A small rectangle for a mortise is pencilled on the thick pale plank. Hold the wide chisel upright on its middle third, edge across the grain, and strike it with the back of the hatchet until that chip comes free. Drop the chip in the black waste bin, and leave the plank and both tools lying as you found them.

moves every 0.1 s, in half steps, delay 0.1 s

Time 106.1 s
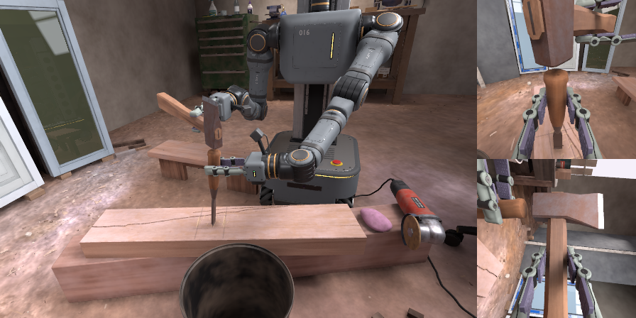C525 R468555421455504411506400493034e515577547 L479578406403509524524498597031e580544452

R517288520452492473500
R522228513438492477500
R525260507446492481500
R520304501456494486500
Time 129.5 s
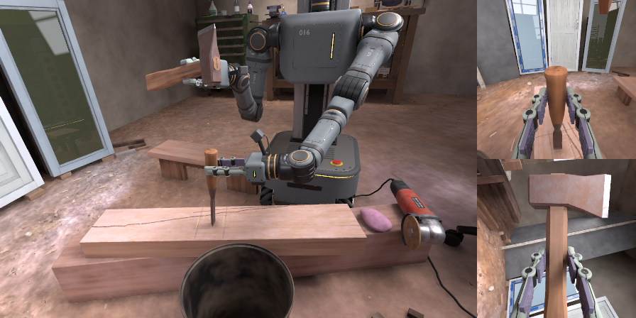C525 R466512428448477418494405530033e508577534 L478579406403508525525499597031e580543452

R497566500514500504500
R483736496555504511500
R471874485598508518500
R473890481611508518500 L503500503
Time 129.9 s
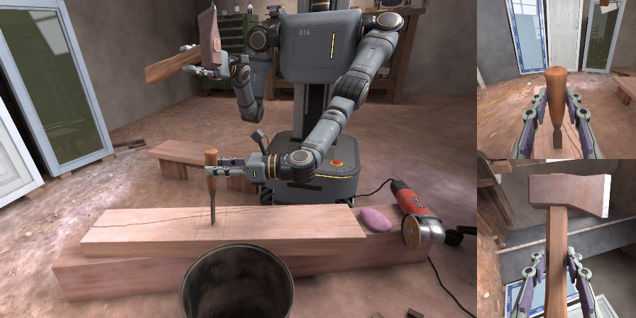C525 R465525427448485416497402519033e508577545 L478579406403509525525499597031e580543452

R492674497551504506500
R512414516471496491500
R518278524438494490500
R521230519431494491500
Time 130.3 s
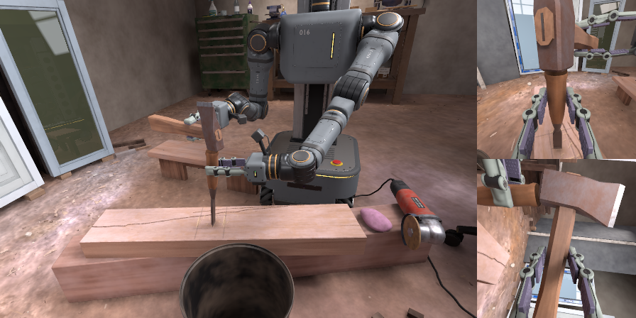C525 R462555426446505416500400494034e513577548 L478579406403508525525499597031e580543452

R522260510440494492500
R518302506451496492500
R514344504461496494500
R510404502
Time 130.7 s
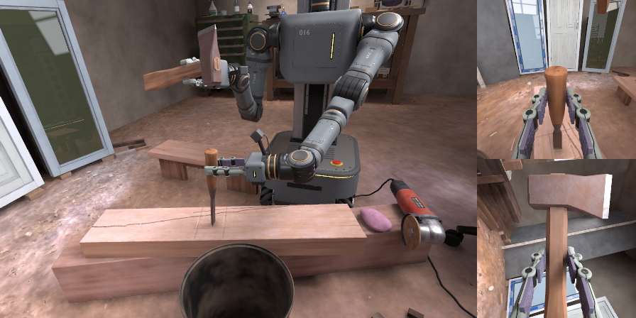C525 R466512428448477418494405530033e507577534 L478579406403509525525499597031e580543452

R497566500513500502500
R483736496555504511500
R473874487599508517500
R474890483612510519500
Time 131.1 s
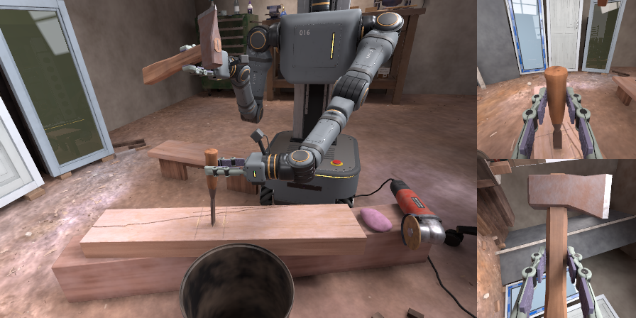C525 R465525427448485416497402519033e508577545 L478579406403509525525499597031e580543452

R492674497551504506500
R510416515469496492500
R517280525440494489500
R520230520433494490500
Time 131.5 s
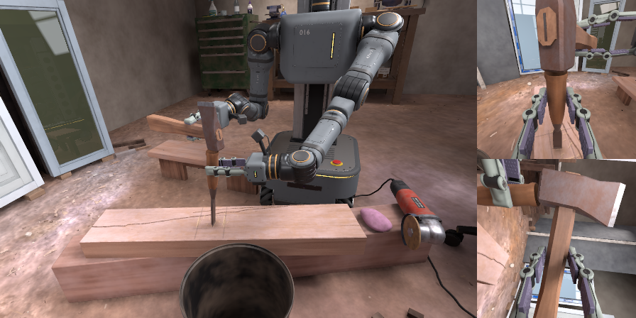C525 R463550426446501416500400499036e510576548 L478579406403508525525499597031e580543452

R522260510441494490500
R518302506451496492500
R515344502461496494500
R510404502476498497500
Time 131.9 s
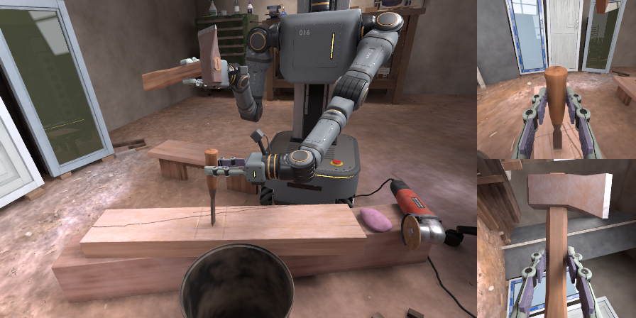C525 R465512428448477418494405530033e507577534 L478579406403509525525499597031e580543452

R497566500514500504500
R483736496556504510500
R473874487599508517500
R474890483612510519500
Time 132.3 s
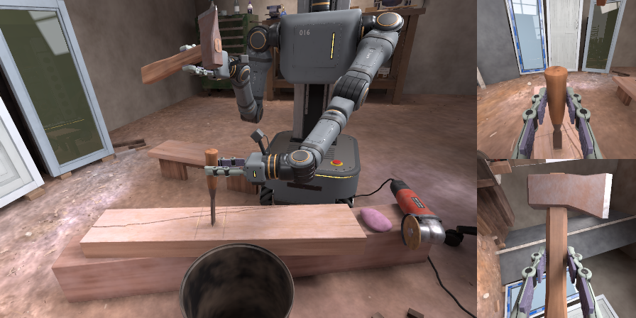C525 R465525427448485416497402519033e508577545 L478579406403509525525499597031e580543452

R492674497549504508500
R510416515469496492500
R517280525439494487500
R520230520431494491500
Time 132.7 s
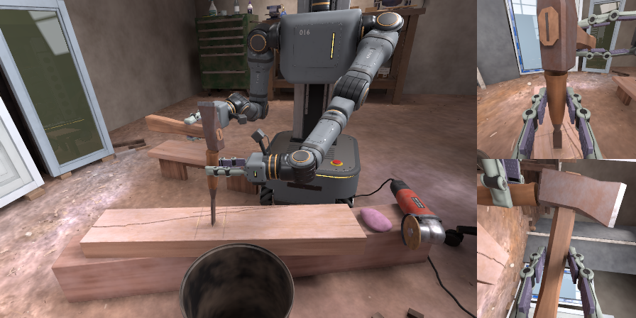C525 R463550426446501416500400499036e510576548 L478579406403508525525499597031e580543452

R522260510441494490500
R518302506451496492500
R514346501462496493500
R510404502476498497500
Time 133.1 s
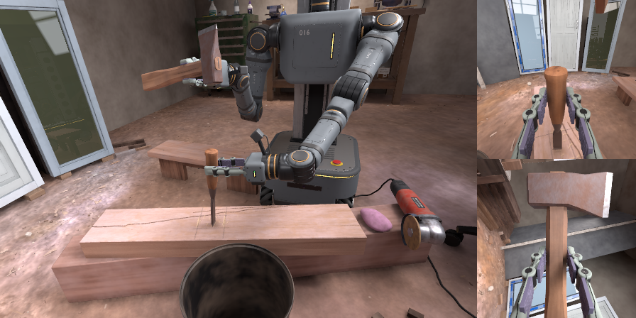C525 R465512428448477418494405530033e507577534 L478579406403509525525499597031e580543452

R497566500514500504500
R485736498555504511500
R473876487599508517500
R474890483611510518500
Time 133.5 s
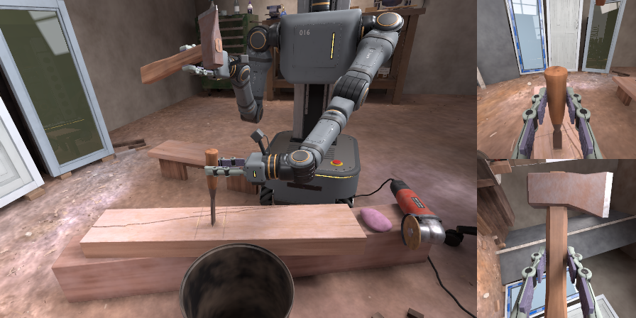C525 R465525427448485416497402519033e508577545 L478579406403509525525499597031e580543452

R492674497551504506500
R510426515472496492500
R513350524457494493500
R510366518465494496500
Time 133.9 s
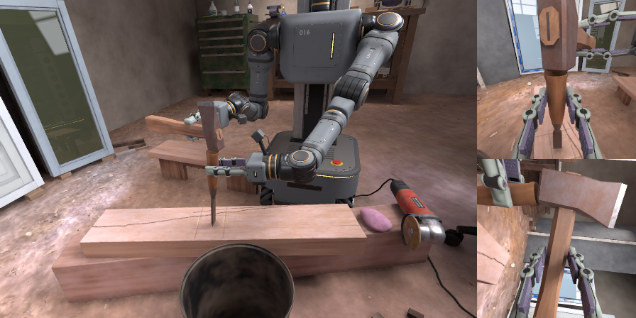C525 R462555426446505416500400494034e513577548 L478579406403508525525499597031e580543452

R508438509
hold
hold
hold
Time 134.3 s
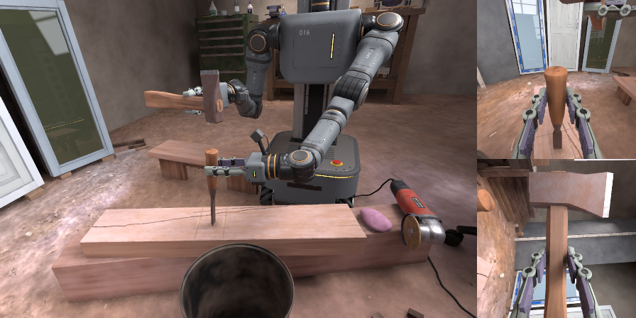C525 R464539428448494415498400508033e507576549 L478579406403509525525499597031e580543452

R504454499487500498500
R506410498475500493500
R510348496461498486500
R513312497453498483500
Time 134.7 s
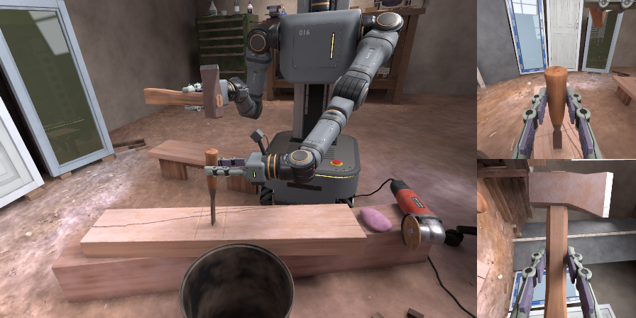C525 R464534428448491415498401512033e507576547 L478579406403509525525499597031e580543452

R514314498454496484500
R513364499465498490500
R498532501501500504500
R482710500544504520500
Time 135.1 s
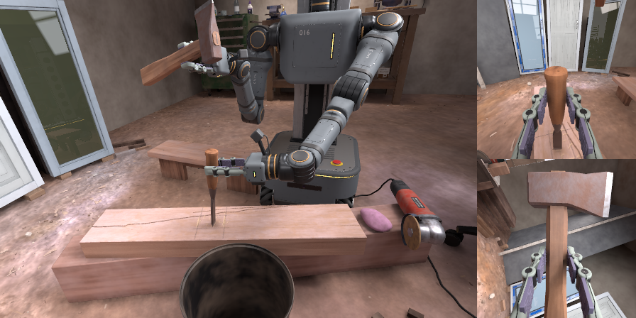C525 R466506427447476419489407535033e508577530 L478579406403508525525499597031e580543452

R472858490587508536500
R476894484606508543500
R492696497554504519500
R507434515478496487500
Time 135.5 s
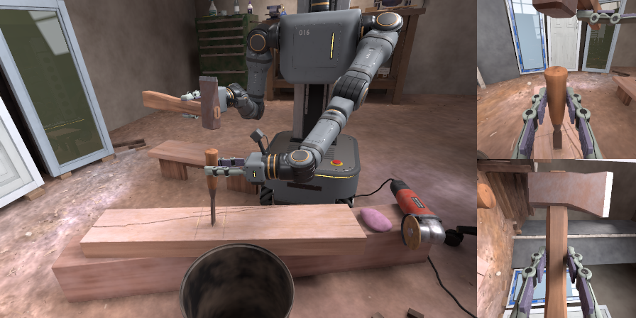C525 R462555425446501416509401493036e513577548 L478579406403509524524499597032e580543452

R514286522444494475500
R520226517434492475500
R523252509442494479500
R520294504452496481500
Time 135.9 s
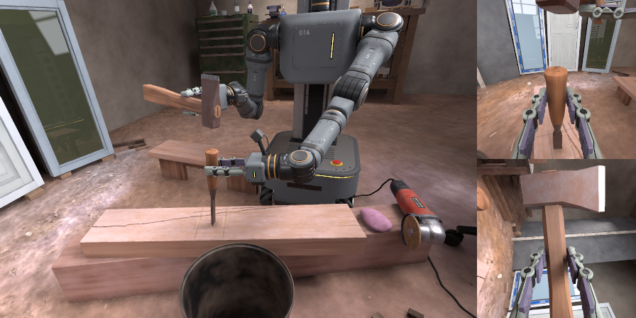C525 R463528427447486416496402519034e506577542 L478579406403508525525499597031e580543452

R517340501463496487500
R513390499474498491500
R498542501507500505500
R483708502544504520500
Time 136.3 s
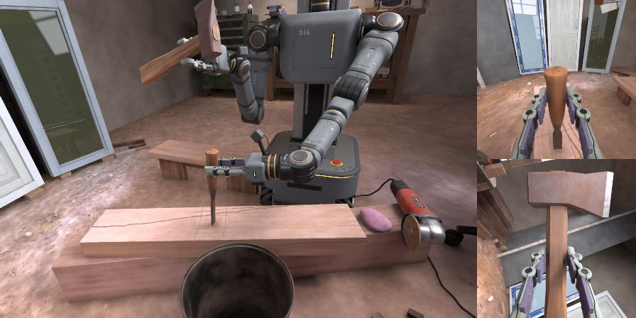C525 R465506427447475419489407536033e508577529 L478579406403508525525499597031e580543452

R474852491586508534500
R476904484609508543500
R492720494561504521500
R506458513485498492500
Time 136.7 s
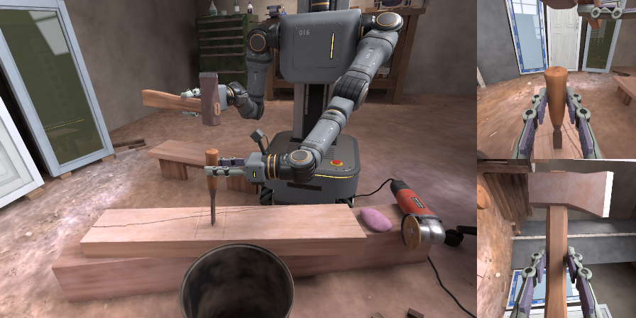C525 R462555425446501416509401494035e514577548 L478579406403509524524499597031e580543452

R513296524448494474500
R516228518435492474500
R522248510442492476500
R520290504452496481500
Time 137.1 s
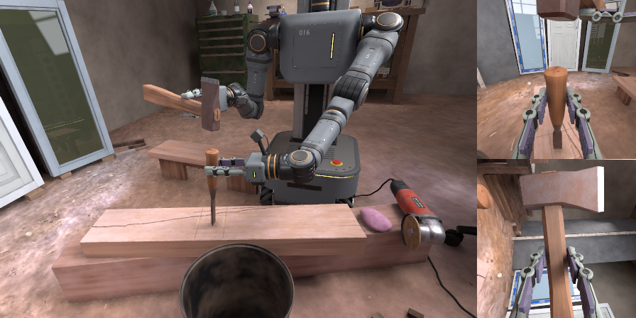C525 R463529427448486416497402518034e505576543 L478579406403509525525499597031e580543452

R517334501461498486500
R514380501471498491500
R500524500503500503500
R484692500540504518500
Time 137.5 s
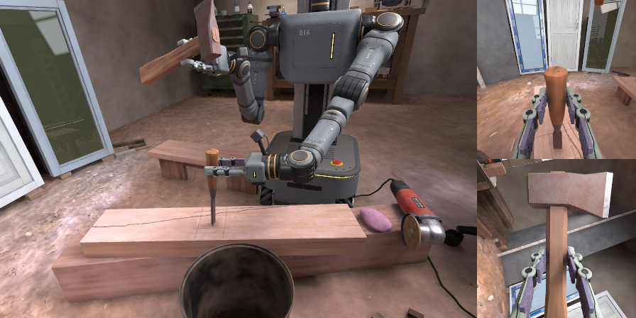C525 R466505427447474419489408536033e508577529 L478579406403508525525499597031e580543452

R475840493583508534500
R476908484609508543500
R489744494568504526500
R504482510491498492500
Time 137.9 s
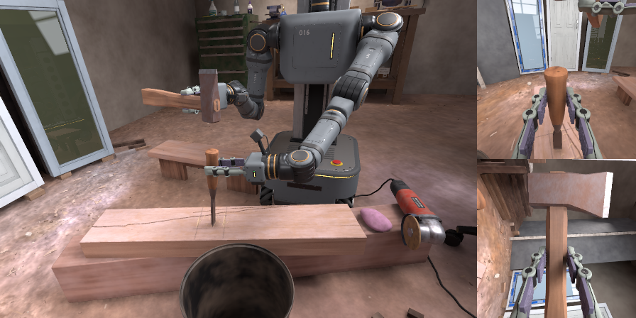C525 R462554425446500416509401495034e514577549 L478579406403509524524499597031e580544452

R510310523454496471500
R516232518438494472500
R522244510441492475500
R520286504450494480500
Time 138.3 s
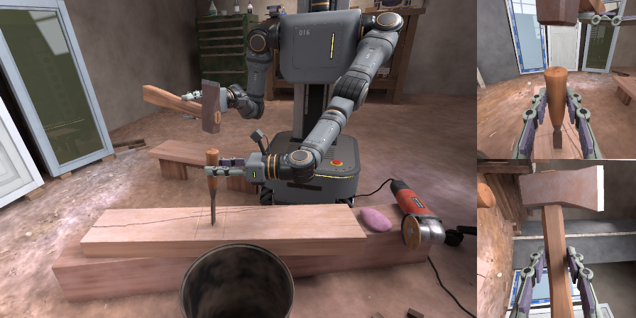C525 R463530427447487416497402518034e507577543 L478579406403509525525499597031e580543452

R517332501460496484500
R514370501470498489500
R501506502500500503500
R486676502537504518500
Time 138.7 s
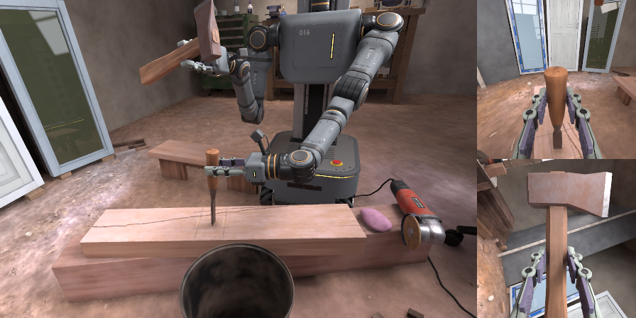C525 R466505427447475419488408537033e509577529 L478579406403508525525499597031e580543452

R475830493579506532500
R473910484609510543500
R488768492575506528500
R504508510499498496500
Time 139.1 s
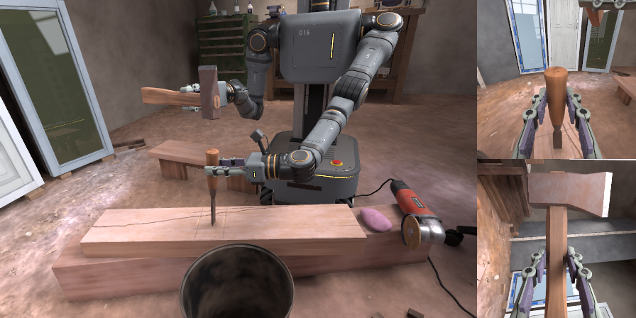C525 R461553425446500416508400495034e513577548 L478579406403509524524499597031e580543452

R511362522459494480500
R510348518459494483500
R509406511
hold
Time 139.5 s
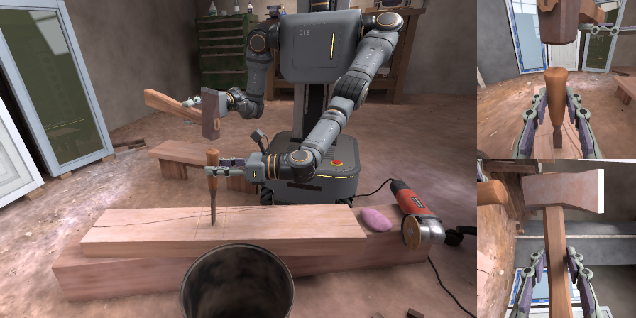C525 R463541427448492415500400510034e507576549 L478579406403509525525499597031e580543452

hold
hold
hold
R503486500494500500500
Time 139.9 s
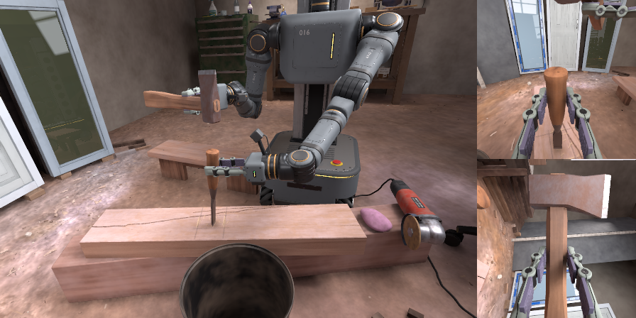C525 R463539428448491415500401511033e506576549 L478579406403509525525499597031e580543452

R506454498488498495500
R510412496477496491500
R516352494463492485500
R522314494455490481500
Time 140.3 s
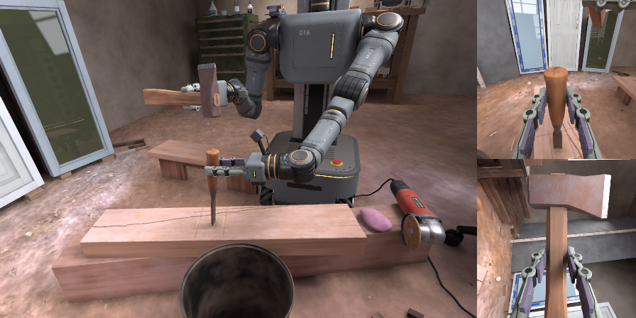C525 R463534427448488415498401515033e506576547 L478579406403509525525499597031e580543452

R522314494455488481500
R517364498465490488500
R498526501499496508500
R481698503536502529500
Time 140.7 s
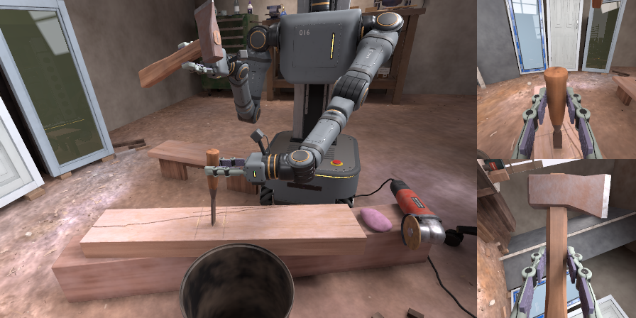C525 R466507426451475417487408536033e503576532 L478579406403509525525499597031e580543452

R473844494576506551500
R480898489598508564500
R493718498554504532500
R505460512487498488500
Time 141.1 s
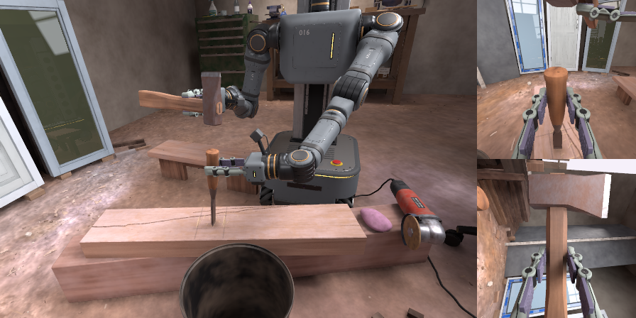C525 R462555424453493412515401500035e508575552 L478579406403509524524499597031e580543452

R510294518450494464500
R517234514443492462500
R525250507448494468500
R523290502458496473500
